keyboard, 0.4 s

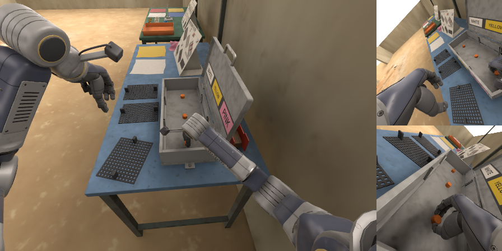R -3 584 478, 0 100 0, -9 0 100, 21, tips 15 28 124, 24 63 126, 7 64 125, -10 41 61, -21 40 55. L -233 294 388, 0 100 0, 14 0 -99, 40, tips 15 -19 125, 24 -74 126, 6 -74 125, -10 -40 66, -21 -39 60. Base. Head -8 45. Camera 617, 0 71 70, 100 0 0

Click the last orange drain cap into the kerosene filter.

R> z6 thumb -1 -8 1 index 1 7 1 middle 0 6 1
